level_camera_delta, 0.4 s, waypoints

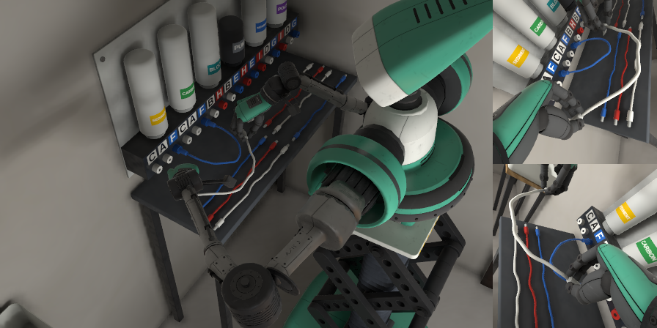R -36 1081 1126, -15 99 5, -94 -13 -31, 6, tips 15 36 124, 24 57 125, 6 58 125, -10 43 56, -22 41 51. L -177 1081 910, -8 99 11, 12 12 -99, 6, tips 15 -35 125, 23 -55 126, 6 -57 126, -10 -43 56, -22 -42 51. Base. Camera 1241, -2 73 68, 100 3 0

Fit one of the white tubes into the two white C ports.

R416498500498446508494t502521492i498490496m499490495r500500500l500500500 L467499576509556502494t503477491i498511496m499511494r500500500l501501501 B500500500
